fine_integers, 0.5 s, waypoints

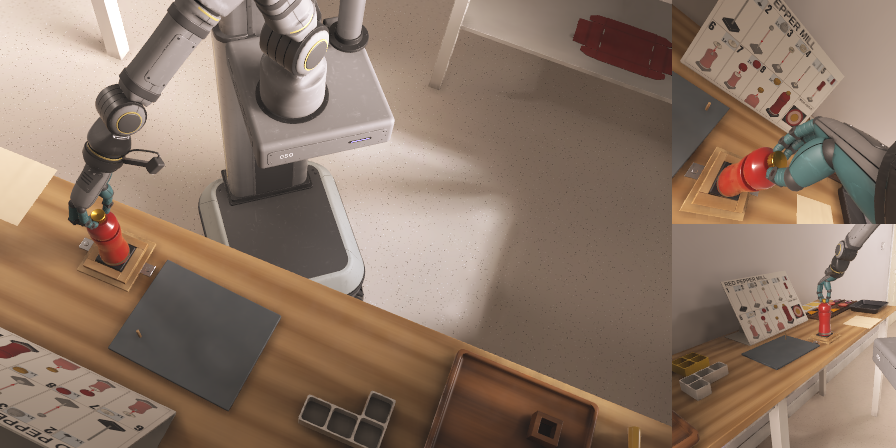R 273 -407 172, -1 0 -100, 51 -86 -1, 18, tips 13 24 104, 20 55 105, 5 55 105. Base. Camera 918 -269 1265, -42 21 -88, 29 95 8
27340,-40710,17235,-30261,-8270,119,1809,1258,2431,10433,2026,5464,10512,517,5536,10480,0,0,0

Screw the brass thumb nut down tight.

27459,-40818,17246,-31000,5079,1,309,1450,3622,10106,1908,4843,10383,500,4947,10291,-9,-3,-1
